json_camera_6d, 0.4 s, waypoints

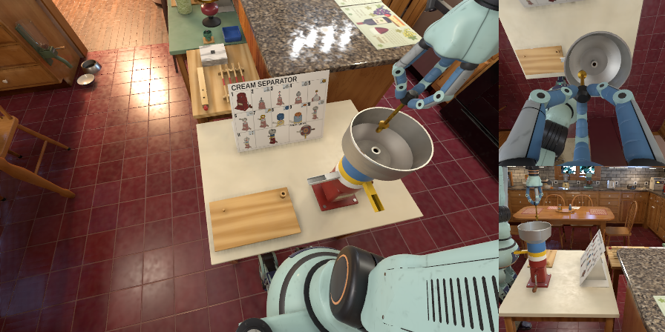R 309 -136 381, -1 48 88, 92 35 -18, 16, tips 0 -15 145, 15 8 146, -14 8 146. Base. Camera 795, 0 -47 -88
{"arm": {"position": [0.309, -0.136, 0.381], "rotation": [0.395, -0.805, 0.442, 0.919, 0.352, -0.179], "gripper": 0.016, "thumb": [0.000, -0.015, 0.145], "index": [0.015, 0.008, 0.146], "middle": [-0.014, 0.008, 0.146]}, "base": [0.000, 0.000, 0.000]}

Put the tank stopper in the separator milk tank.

{"arm": {"position": [0.351, -0.112, 0.433], "rotation": [0.394, -0.807, 0.439, 0.919, 0.346, -0.189], "gripper": 0.029, "thumb": [0.000, 0.015, 0.125], "index": [-0.023, -0.012, 0.113], "middle": [0.023, -0.014, 0.112]}, "base": [0.000, 0.000, 0.000]}
